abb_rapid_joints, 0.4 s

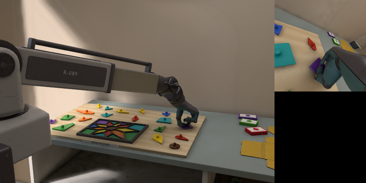R joints 16 76 209 -16 -42 26, 791 -232 16, -1 0 -100, 84 -54 -1, 0, tips 17 35 104, 19 58 104, 7 33 80, -9 30 73, -17 31 64. Torso joints 685. Base. Camera -396 -684 489, 83 49 -24, 51 -86 0
MoveAbsJ [15.9,75.8,208.7,-15.8,-41.6,25.6], vmax, fine, tool0;
g_MoveTo 0.0;
Set_thumb [17.4,34.8,103.8];
Set_index [18.9,58.0,103.8];
Set_middle [6.7,33.2,80.4];
Set_ring [-8.6,29.7,73.0];
Set_little [-17.4,30.7,64.2];
Set_torso [685.5];
Set_base [0.0,0.0,0.0];

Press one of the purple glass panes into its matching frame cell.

MoveAbsJ [16.0,76.8,205.7,-15.5,-42.5,25.1], vmax, fine, tool0;
g_MoveTo 0.3;
Set_thumb [17.4,35.6,102.3];
Set_index [19.9,53.9,101.7];
Set_middle [6.7,32.8,76.3];
Set_ring [-8.5,29.3,67.5];
Set_little [-16.4,30.7,62.3];
